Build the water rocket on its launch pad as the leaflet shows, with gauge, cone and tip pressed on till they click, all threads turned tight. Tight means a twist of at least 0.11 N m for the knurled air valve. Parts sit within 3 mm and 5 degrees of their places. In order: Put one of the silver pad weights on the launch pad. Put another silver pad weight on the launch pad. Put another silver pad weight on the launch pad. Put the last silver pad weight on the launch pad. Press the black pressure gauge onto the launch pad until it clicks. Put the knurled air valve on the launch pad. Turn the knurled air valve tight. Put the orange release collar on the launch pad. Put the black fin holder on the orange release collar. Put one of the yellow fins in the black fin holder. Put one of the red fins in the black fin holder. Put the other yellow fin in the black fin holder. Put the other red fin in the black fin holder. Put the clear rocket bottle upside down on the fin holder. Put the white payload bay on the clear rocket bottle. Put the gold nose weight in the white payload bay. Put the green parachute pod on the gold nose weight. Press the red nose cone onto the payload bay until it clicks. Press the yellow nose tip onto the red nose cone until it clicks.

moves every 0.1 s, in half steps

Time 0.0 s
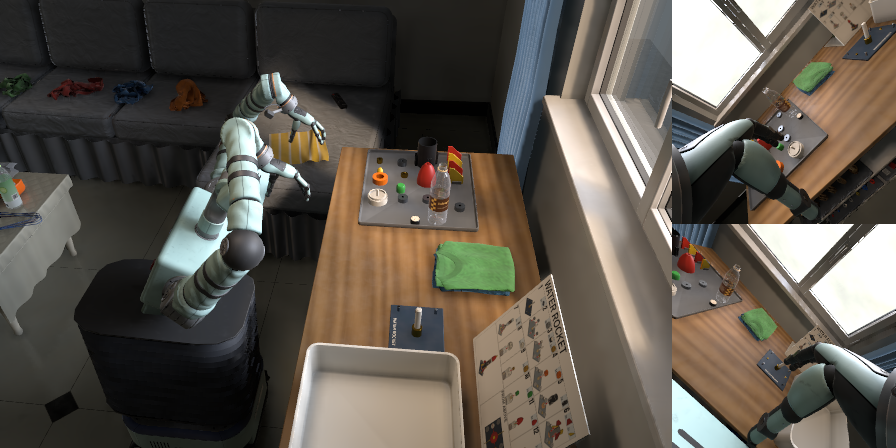C539 R463717543500600500599500489081t513490603i518589604m503590605e443706479 L471739644500600500401500511081t513510603i518411604m503410605e409746684

R498498498 L498496498
R496492498e494492497 L496490498
R492478499500500498500e475470493 L492478499500500498500e494480501
R488462497e463450490 L490462499e486462502
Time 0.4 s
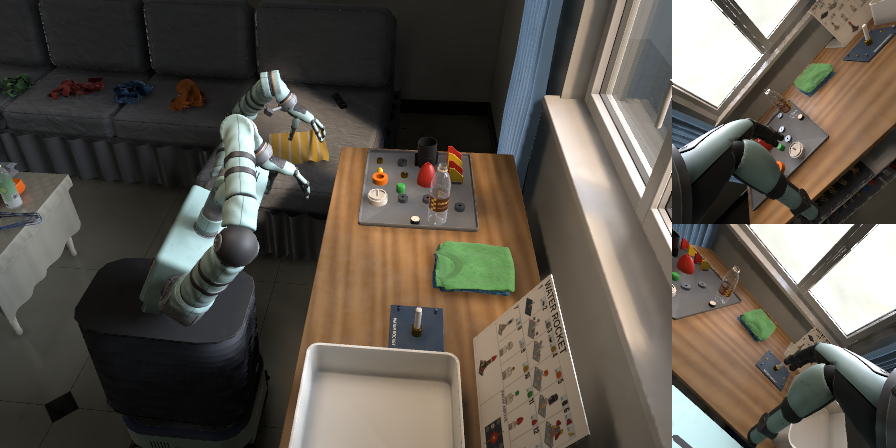C539 R463714543501600500599499489081t513490603i518589604m503590605e439702478 L470736645501600500401501511081t513510603i518411604m503410605e408744684

R488450497e459440491 L488450497500500498500e486448502
R492442499502500498500e457436495 L492442497e496444500
R496448498e465440496 L498446498e500446500
R500454498e473446497 L502454498e496450500
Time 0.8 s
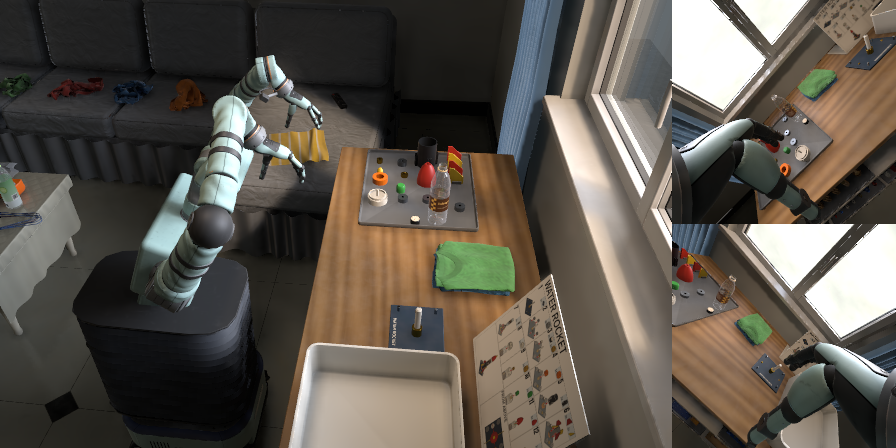C539 R461703543501600500599499489081t513490603i518589604m503590605e429688477 L469724645501600499401501511081t513510603i518411604m503410605e406732685

R502460498e482452498 L500460498e492452501
R500462496e484454498 L498460498e492454501
R498462496e484454498 L498458496e494454501
R500462498e484454500 L498460496e494454501
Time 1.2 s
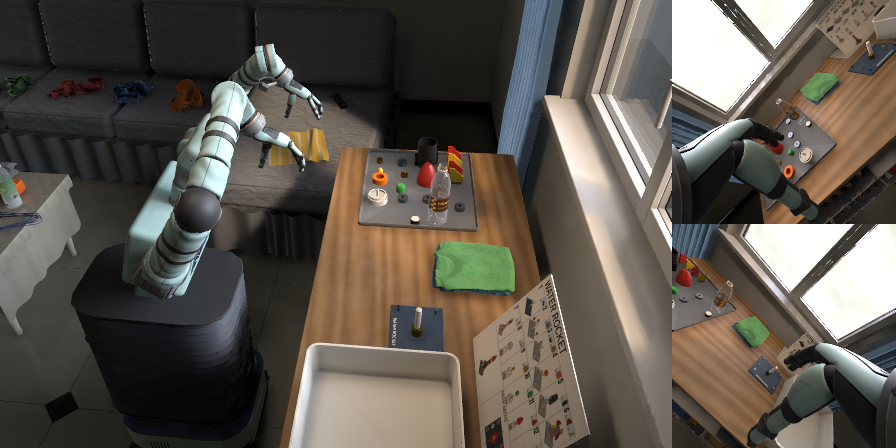C539 R461694543501600500599499489081t513490603i518589604m503590605e424677476 L469716644501600499401501511081t513510603i518411604m503410605e404722685

R500462498e484454502 L500462498e492454501
R500462498500500500500e486454502 L502462498e494454501
R502460496e484454502 L500460498e494452501
R504464496e484454502 L500460498e494452499
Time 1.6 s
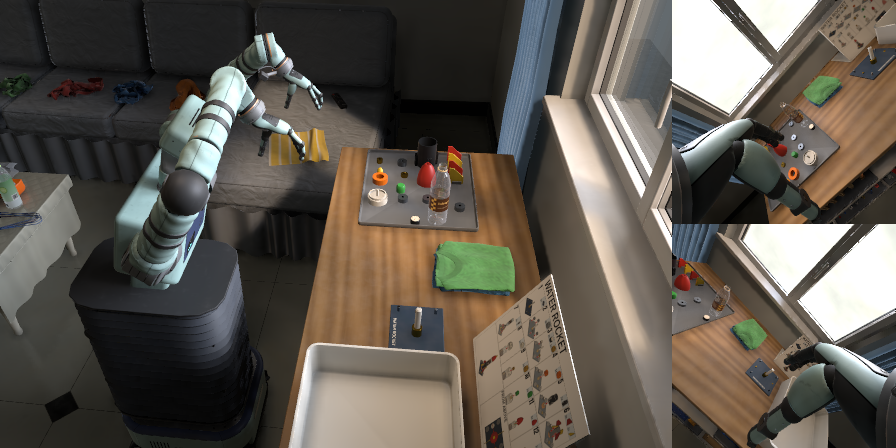C539 R462686543501600500599499488081t513490603i518589604m503590605e420666477 L470708645501600499401501511081t513510603i518411604m503410605e402711685

R504472496500500502500e490458501 L502470498e494456501
R504482498e494466499 L504480496500500502500e494464501
R504494498e498484500 L502492498e500484500
Re500498500
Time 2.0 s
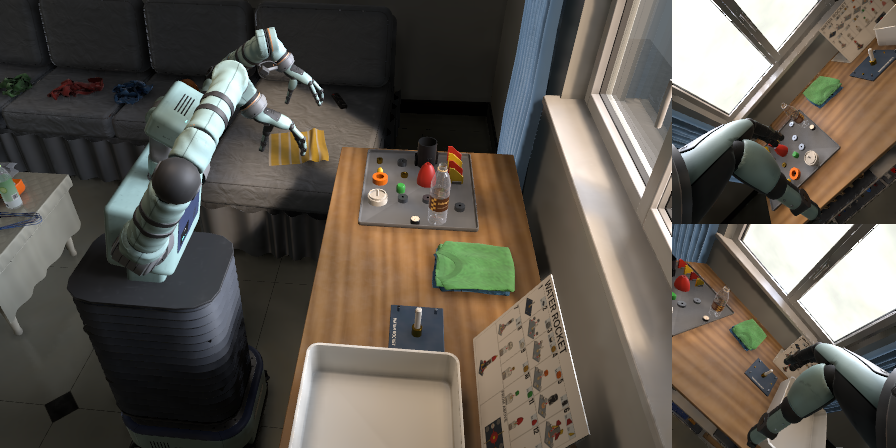C539 R463684543500600500599500489081t513490603i518589604m503590605e418659476 L470705644500600500401500512081t513510603i518411604m503410605e401704685

L500498498
R498494498
hold
B500500499
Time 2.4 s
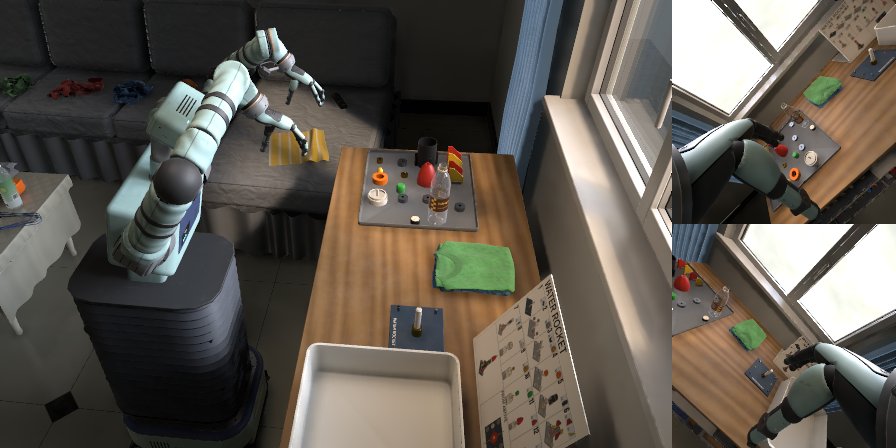C539 R463684543500600500599500489081t513490603i518589604m503590605e418659476 L471706644500600500401500511081t513510603i518411604m503410605e401705685

B501502494
L498494498 B502505485
B504508474
B506511464
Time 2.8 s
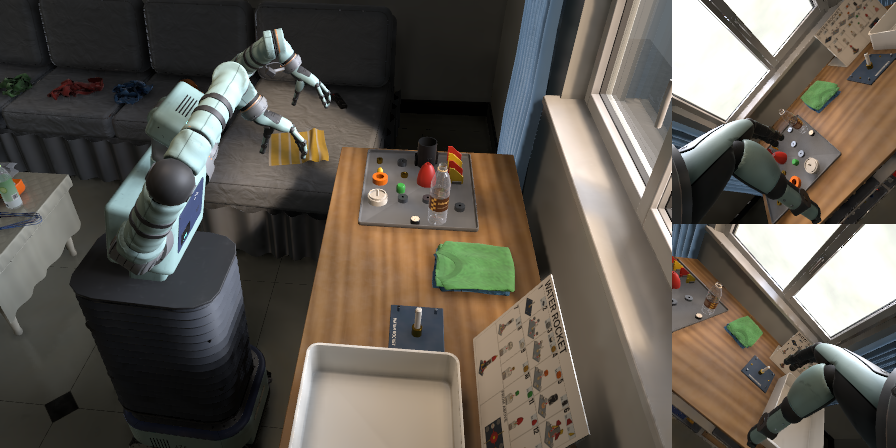C539 R464684539500600500598500483081t513490603i518589604m503590605e415659476 L477705640500600500402500517081t513510603i518411604m503410605e408705685

B508514455
B509517447
B510519440
B511521433
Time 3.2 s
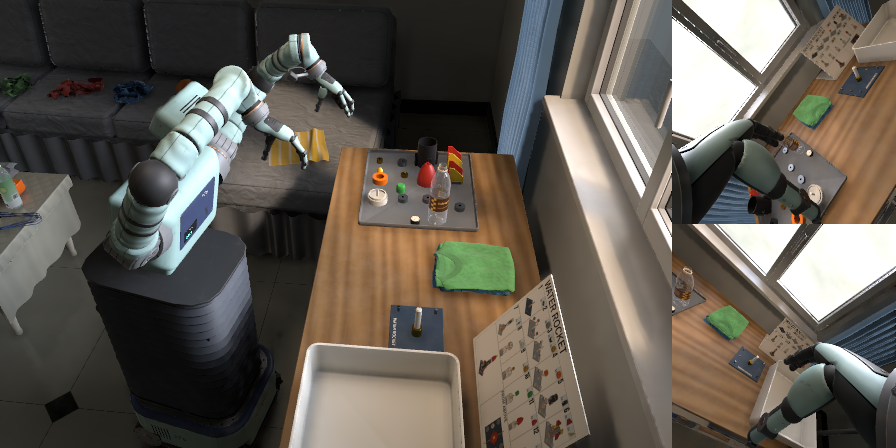C539 R465684530500600500594500466081t513490603i518589604m503590605e407659475 L495705627500600500406500534081t513510603i518411604m503410605e433705683

B512522428
B513523425
B514524423
B514524422
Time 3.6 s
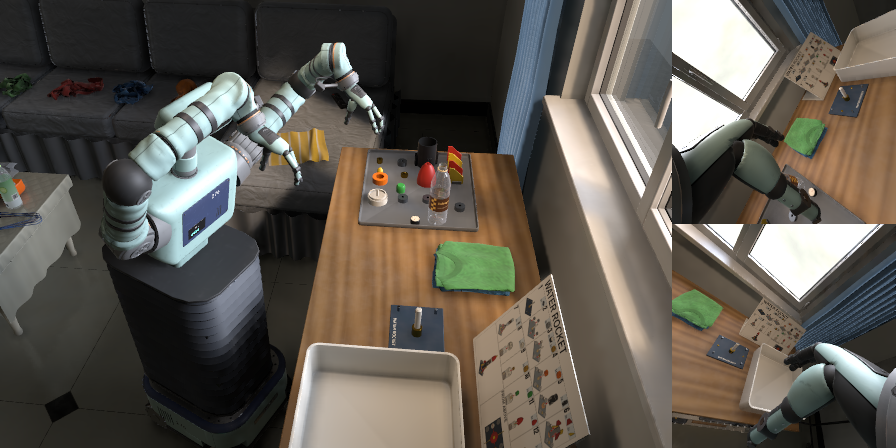C539 R463684516500600500584500445081t513490603i518589604m503590605e394659476 L515705603500600500416500555081t513510603i518411604m503410605e467705673

B514523423
B513523425
B512522429
B511520434
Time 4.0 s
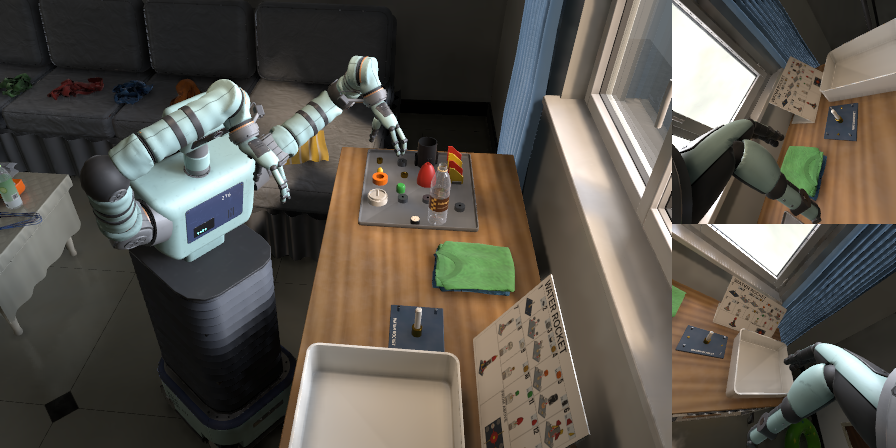C539 R458684503500600500569500428081t513490603i518589604m503590605e382659480 L529705577500600500431500572081t513510603i518411604m503410605e498705655

B511519439
B509517446
B507514456
B506511465
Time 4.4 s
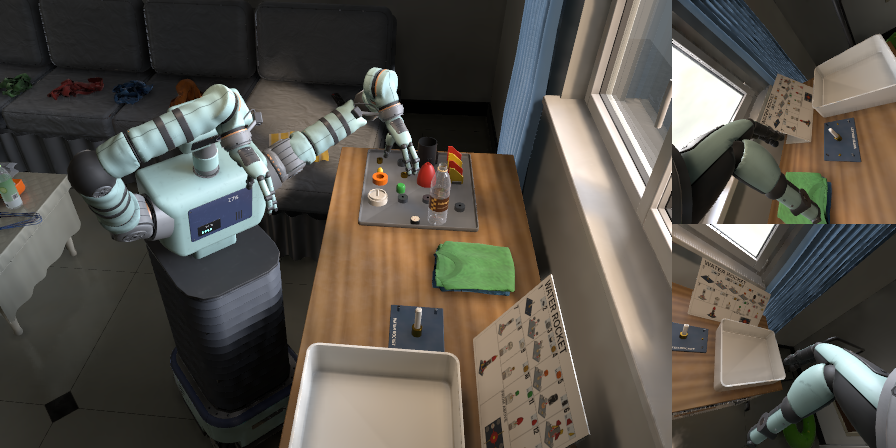C539 R454684496500600500557500418081t513490603i518589604m503590605e374659485 L535705557500600500443500582081t513510603i518411604m503410605e518705638

B505508474
B503505484
hold
hold
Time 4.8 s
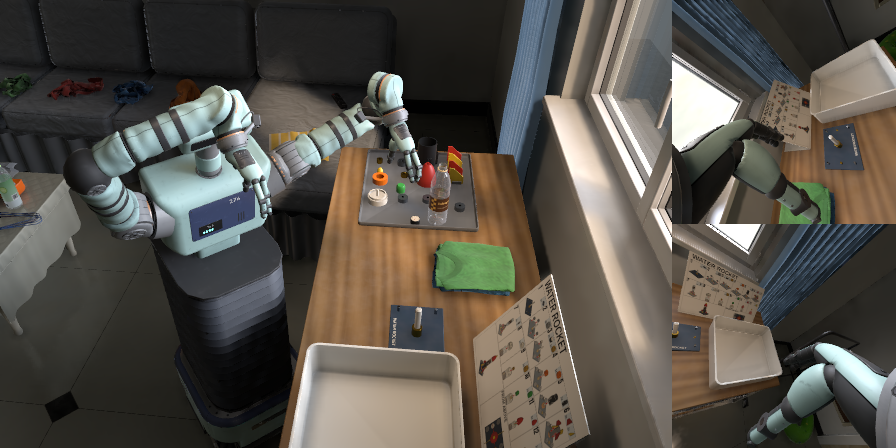C539 R452684493500600500554500416081t513490603i518589604m503590605e371659487 L536705551500600500446500584081t513510603i518411604m503410605e524705631

hold
hold
hold
hold
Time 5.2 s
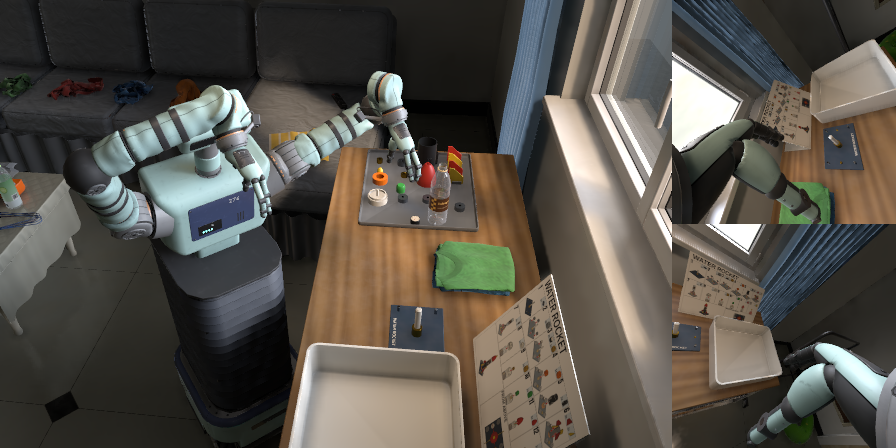C539 R452684494500600500554500416081t513490603i518589604m503590605e372659487 L535705552500600500446500584081t513510603i518411604m503410605e523705631

E509501
E533504
E566509
E598514
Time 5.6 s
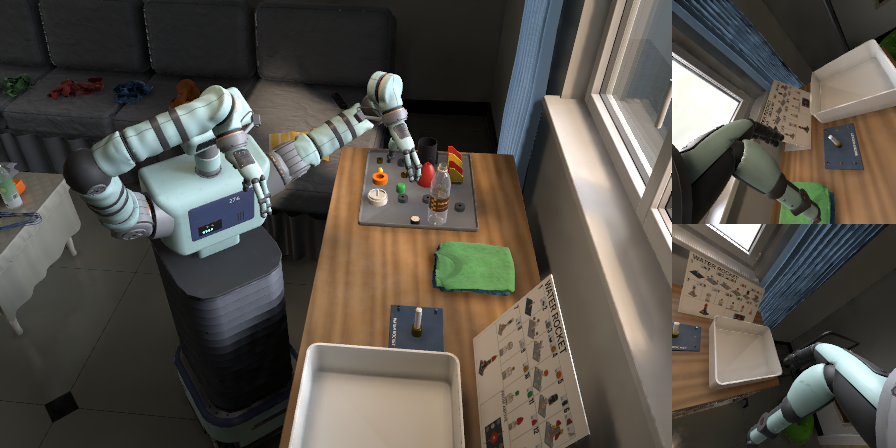C539 R452684494500600500554500416081t513490603i518589604m503590605e372659487 L535705552500600500446500584081t513510603i518411604m503410605e523705631

E622517
E633518
E629518
E610515
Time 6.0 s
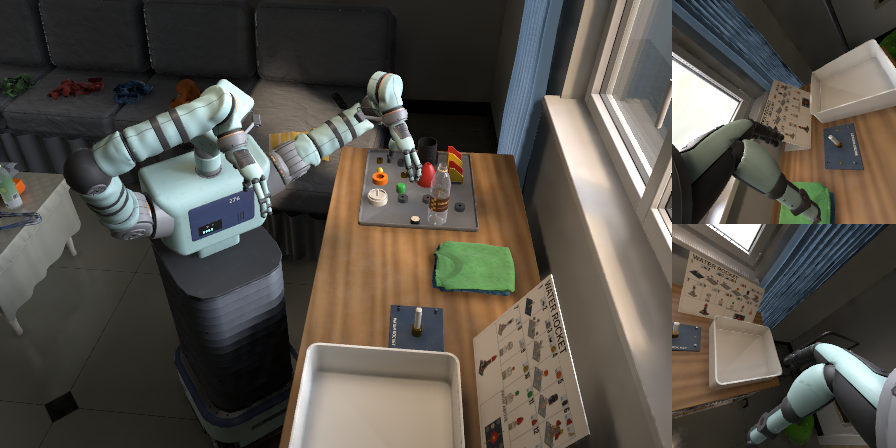C539 R452684494500600500554500416081t513490603i518589604m503590605e372659487 L536705552500600500446500584081t513510603i518411604m503410605e523705631

E579511
hold
hold
hold
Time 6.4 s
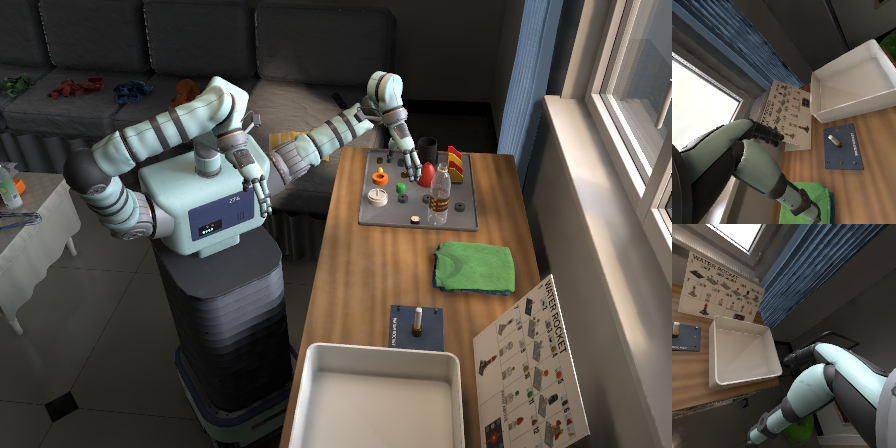C539 R452684494500600500554500416081t513490603i518589604m503590605e372659487 L535705552500600500446500584081t513510603i518411604m503410605e523705631

hold
hold
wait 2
L514482501t500496501i500504501m500504500
L536468504500496500500t500490501i500510501m500510500
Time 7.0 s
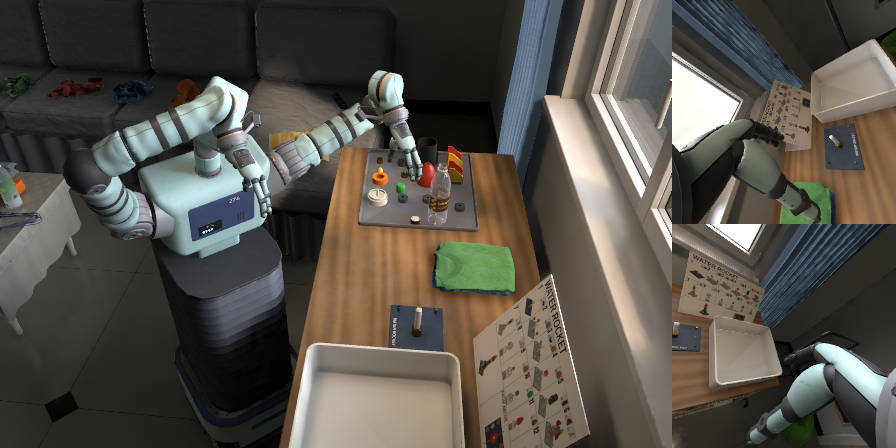C539 R452684494500600500554500416081t513490603i518589604m503590605e372659487 L537704552500600500446500584081t513510604i518412605m503411605e524704631

L559456515500490500500t500489501i500512501m500512500
L574448532500484498500t500487500i500512500m500512500
L575450552500478498500t500489500i500510500m500511500
L568460568500470498500t500491500i500505500m500503500
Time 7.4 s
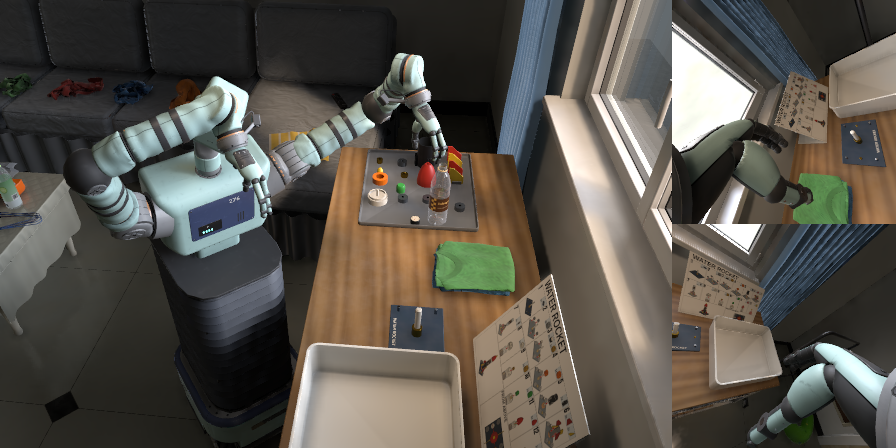C539 R452684494500600500554500416081t513490603i518589604m503590605e372659487 L553694558499600499437500578056t513495605i518427606m503426605e524701627

L559472583500464498500t500498500i500501500m500501500
L549484593502462498500t500496500i500502500m500502500
L541498600502460498500t501485498i500510499m500507499
L535508600502460498500t499500500i500501500m500502500
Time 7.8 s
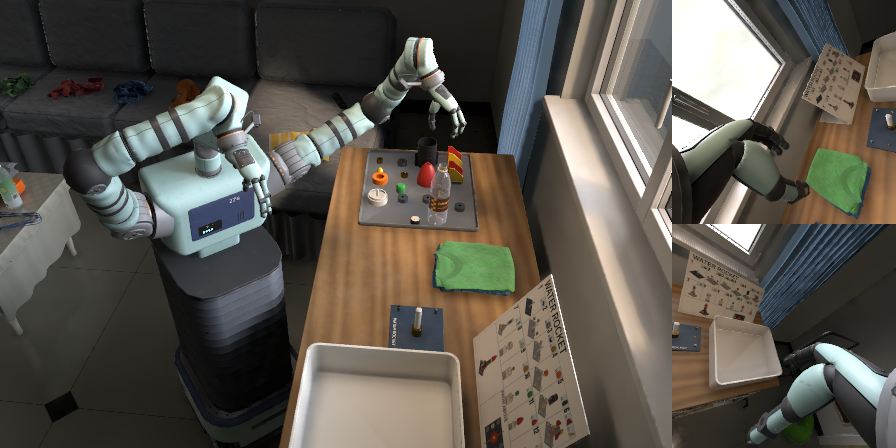C539 R452684494500600500554500416081t513490603i518589604m503590605e372659487 L565692578499600499418500557044t513487604i518432605m503430605e523704631

L525516595502462498500t500504500m500501500
L519520587502464498500
L512520571502472498500e484522535
L505518554502478500500e486516529
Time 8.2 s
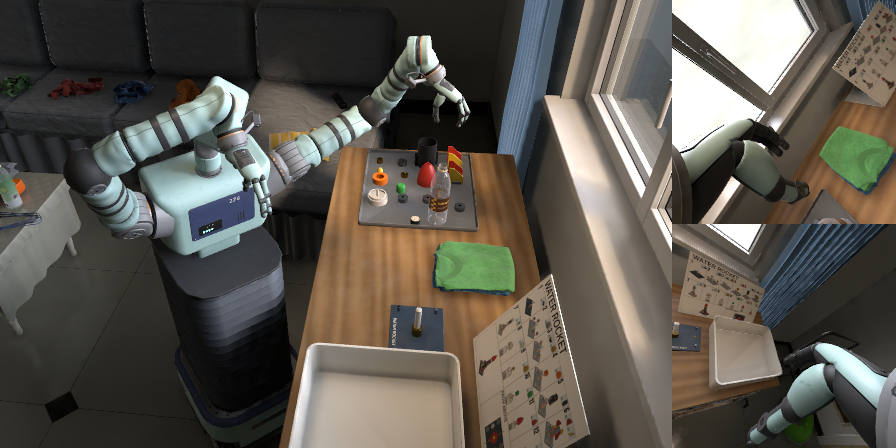C539 R452684494500600500554500416081t513490603i518589604m503590605e371659487 L571697596500600499406500535048t513491604i518430606m503431605e521711639

L500508530
hold
hold
hold
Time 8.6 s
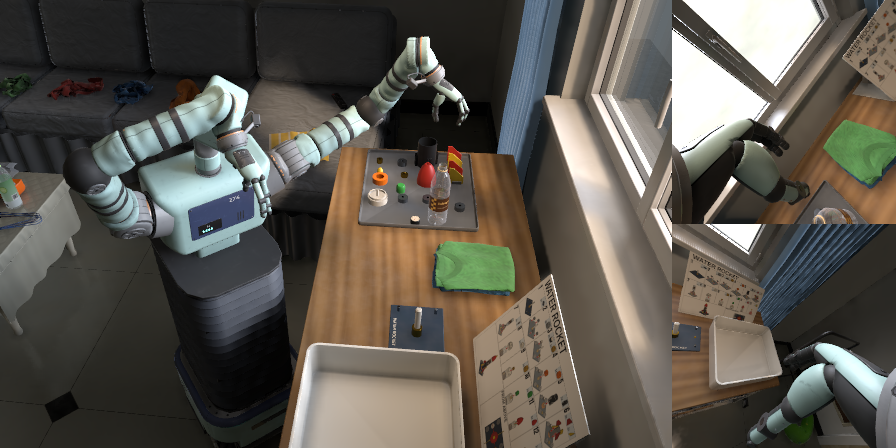C539 R452684494500600500554500416081t513490603i518589604m503590605e371659487 L571698600500600500405500530048t513491604i518430606m503431605e520712641

hold
hold
L494494502
L492492502
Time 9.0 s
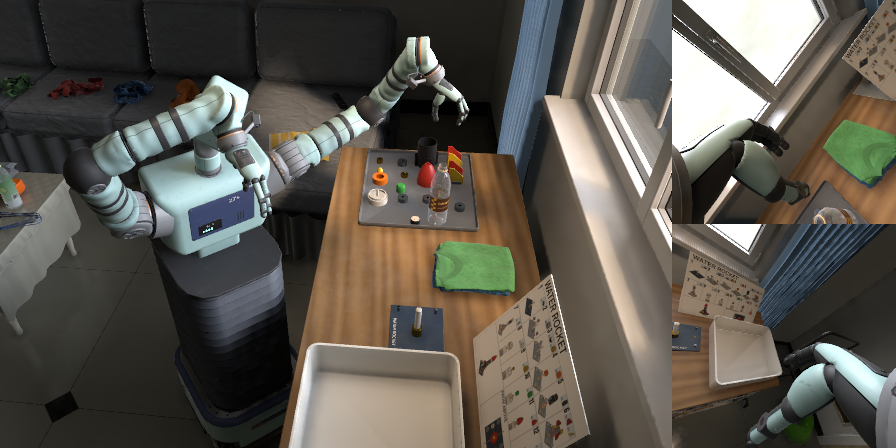C539 R452684494500600500554500416081t513490603i518589604m503590605e371659487 L571698600500600500404500530048t513491604i518430606m503431605e520712641

hold
hold
hold
R494490502 L496490502e496492504
R492472506e495474514 L494472504498498498500e491472511
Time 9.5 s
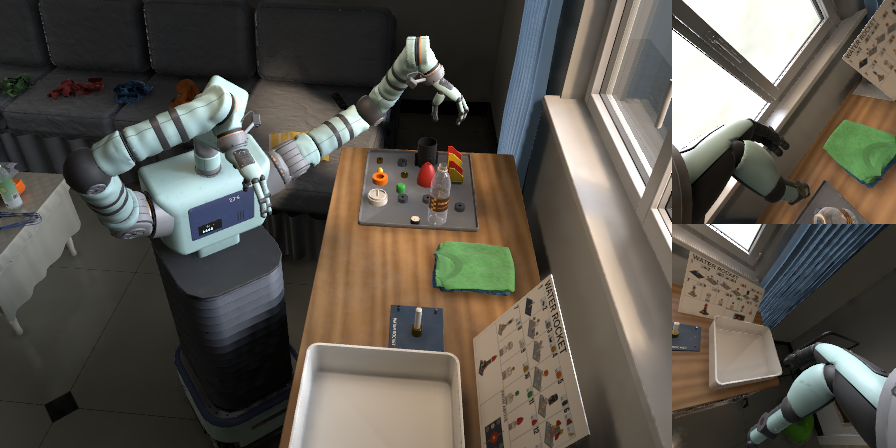C539 R452684494500600500554500416081t513490603i518589604m503590605e371658487 L571697600500600500405500530048t513491604i518430606m503431605e520711641

R492456508498500498500e491454523 L492456506e487452515
R492448506e491448523 L490448507e489442513
R496448500e495450518 L494446502e492442506
R500458496e499456514 L498456496e496450504
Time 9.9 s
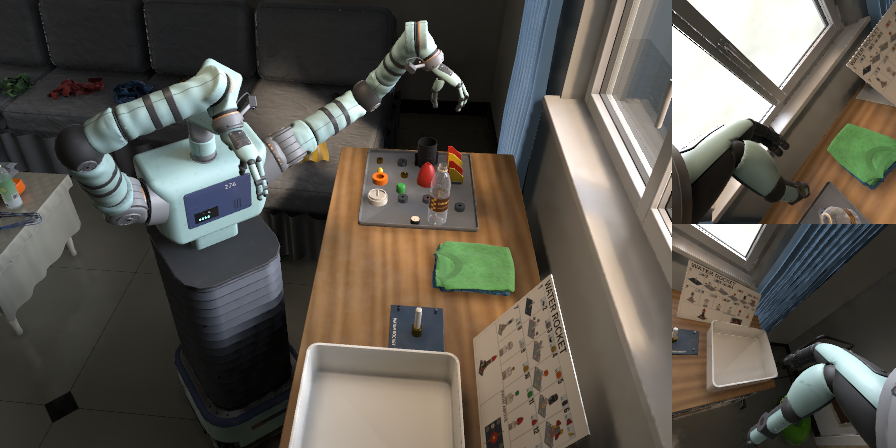C539 R451672495501600499554499416081t513490603i518589604m503590605e369647492 L570686601500600499404501529048t513491604i518430606m503431605e517699644

R502474492e500462506 L502470494e496460508
R502490492502500500500e502478500 L502488492502502500500e498478504
R500500496
L498498500500500500500
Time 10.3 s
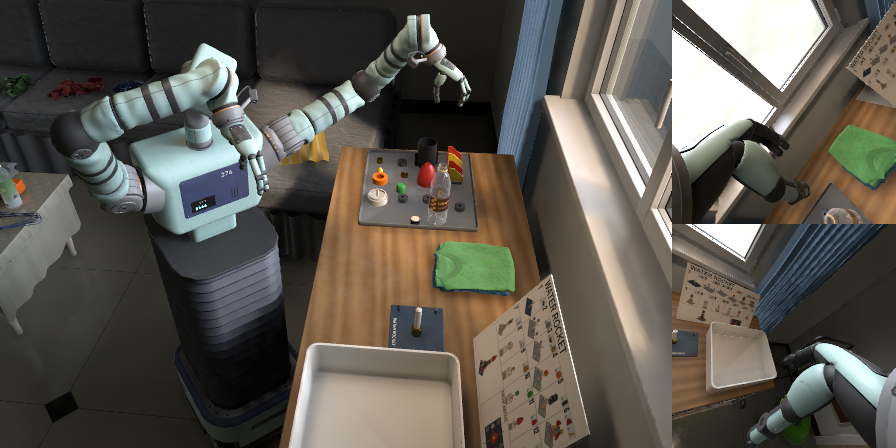C539 R452670494500600500554500416081t513490603i518589604m503590605e369642493 L571684600500600500404500530048t513491604i518430606m503431605e517694645

hold
hold
L497506524500492500500
L499522548500482500500
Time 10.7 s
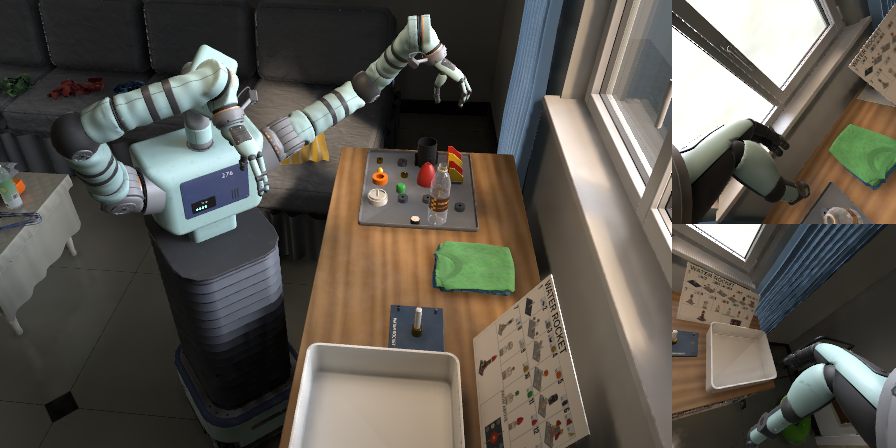C539 R452670494500600500554500416081t513490603i518589604m503590605e368642493 L571685602500600500404500527048t513491604i518430606m503431605e516695646

L500542572500472498500
L501560588500468498500
L499570590500468500500
L493576585500468500500
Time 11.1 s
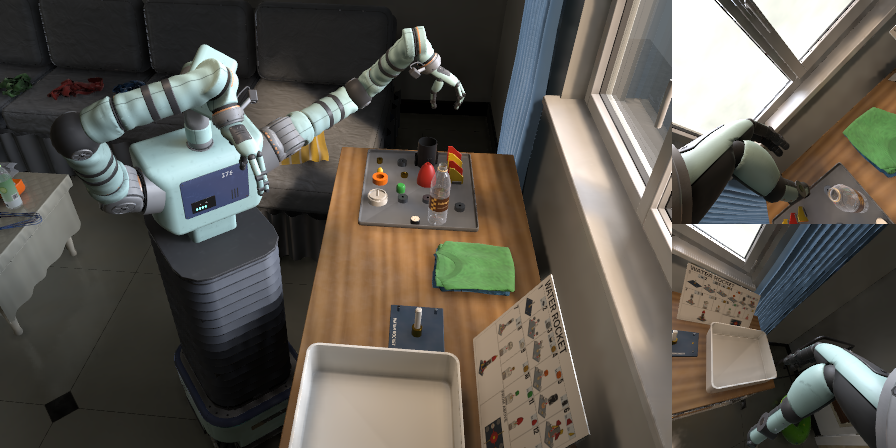C539 R452670494500600500554500416081t513490603i518589604m503590605e368642493 L572698619501600500400501505048t513491604i518430606m503431605e510706656

L488582577500470500500e458570540
L486586571500474502500e462572530
Re502500500 L484592565500476502500e459578524
L481596559500478500500e455584516
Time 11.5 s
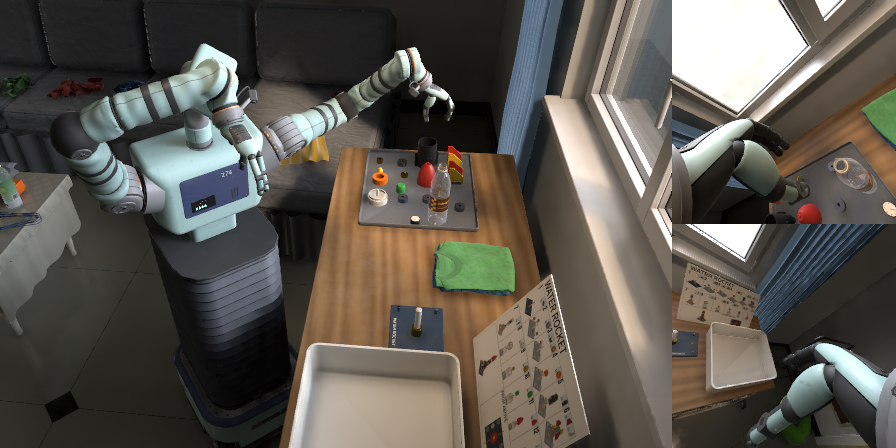C539 R452670494500600500554500416081t513490603i518589604m503590605e368642493 L570718635500600500401500483048t513491604i518430606m503431605e500722664

L479598553500482500500e452588509
L477600547500484500500e450588501
L474602543502484500500e449590491
L472604540502486502500e449590481
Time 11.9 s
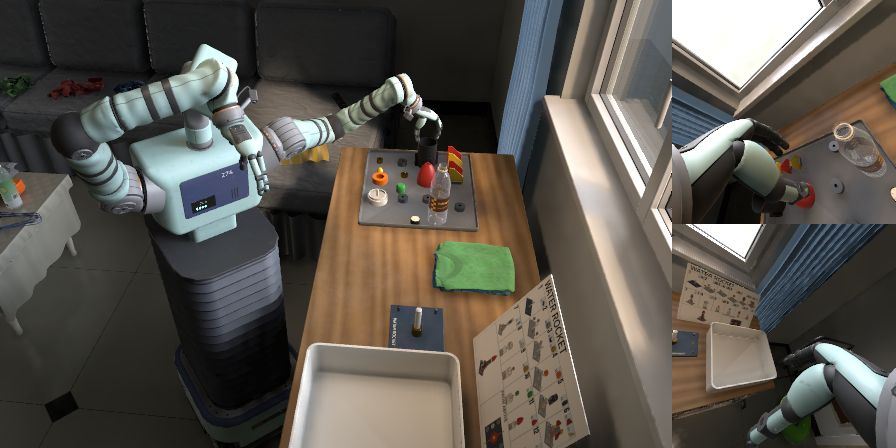C539 R452670494500600500554500416081t513490603i518589604m503590605e369642493 L566739645501600500404501472048t513491604i518430606m503431605e489743664

L472604532500490502500e447586475
L471606528500490500500e442582469
L471606526500492500500e438574465
L469608522500494500500e436564463
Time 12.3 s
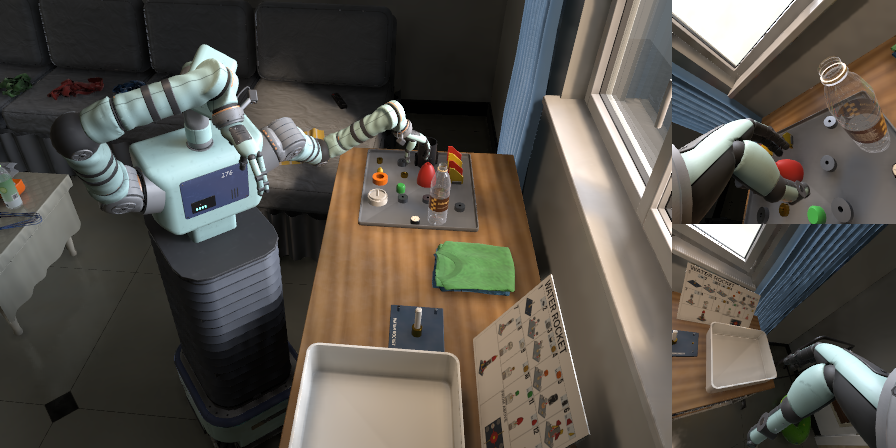C539 R452670494500600500554500416081t513490603i518589604m503590605e369642493 L560766653500600500407500463048t513491604i518430606m503431605e476761658

L469608518500494500500
L469606514
L470598510
L474584507
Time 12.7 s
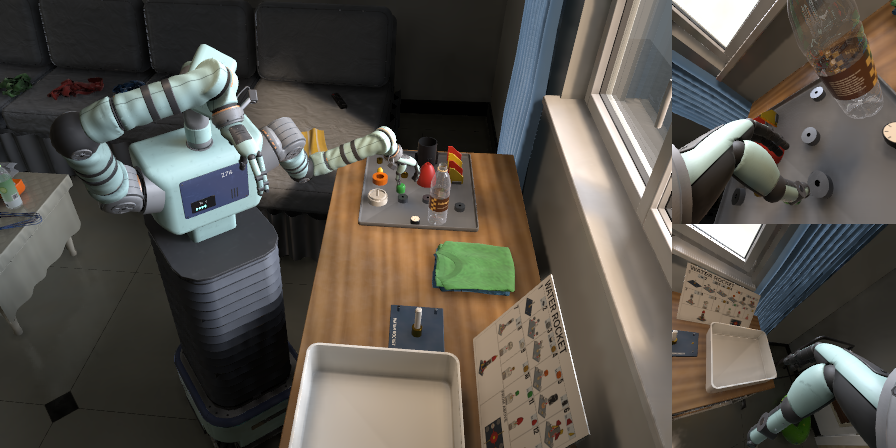C539 R452670494500600500554500416081t513490603i518589604m503590605e369642493 L554790656500600500408500461048t513491604i518430606m503431605e462771650

L482560505500498498500
L488536503
L494516500
hold
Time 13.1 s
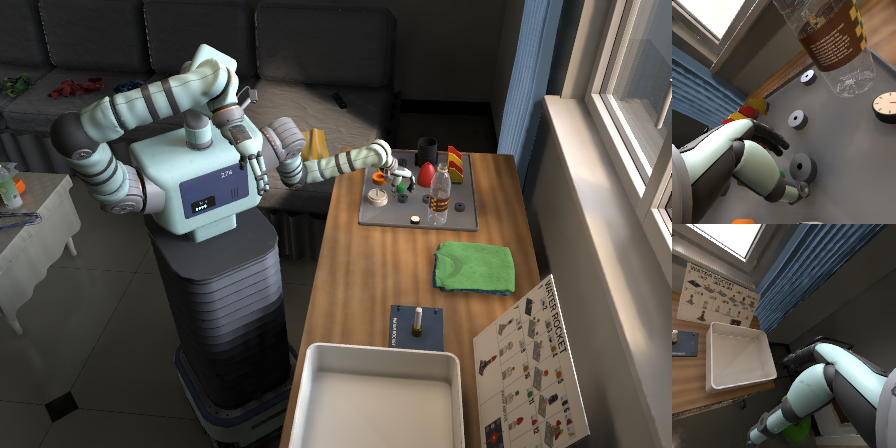C539 R452670494500600500554500416081t513490603i518589604m503590605e369642493 L551800657501600500408501460048t513491604i518430606m503431605e457773647

hold
hold
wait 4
L502506500
L504516498500500502500
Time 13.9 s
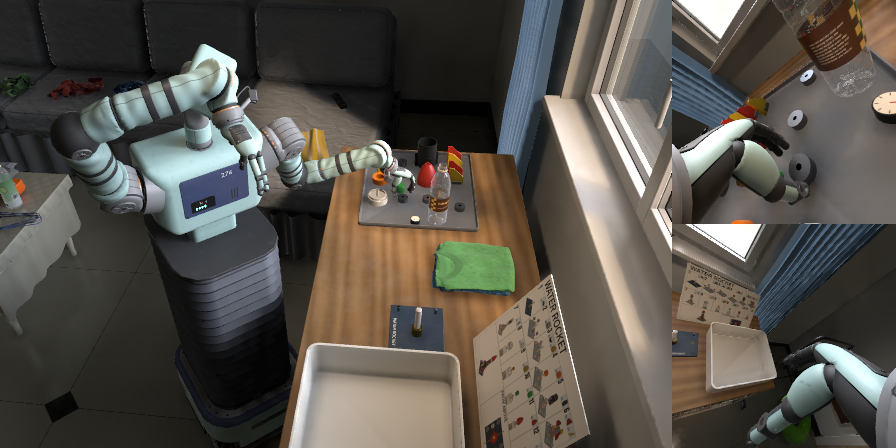C539 R452670494500600500554500416081t513490603i518589604m503590605e369642493 L551800657501600500408501460048t513491604i518430606m503431605e458774647

L502518498
L498518500
L496514500
L496506500
